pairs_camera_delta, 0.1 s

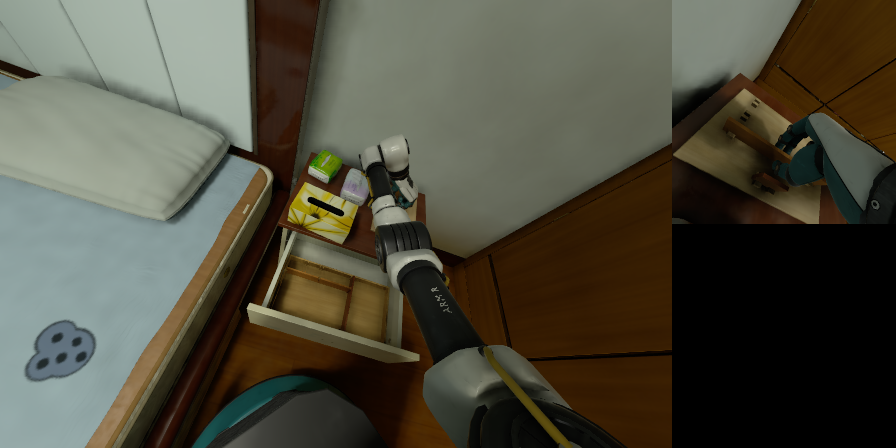R 212 -75 798, -27 53 80, 93 36 7, 14, tips 15 32 125, 24 61 126, 6 61 125, -10 40 66, -21 39 59. Base. Head -33 31. Camera 766, 27 -53 -80

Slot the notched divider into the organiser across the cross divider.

position x=+0 y=+0 z=+0 grip=-9 thumb thumb_x=+0 thumb_y=+5 thumb_z=+0 index index_x=+0 index_y=-6 index_z=+0 middle middle_x=+0 middle_y=-5 middle_z=+0 ring ring_x=+0 ring_y=+0 ring_z=+0 little little_x=+0 little_y=+0 little_z=+0 | base forward=+0 left=+0 turn_left=+0.0
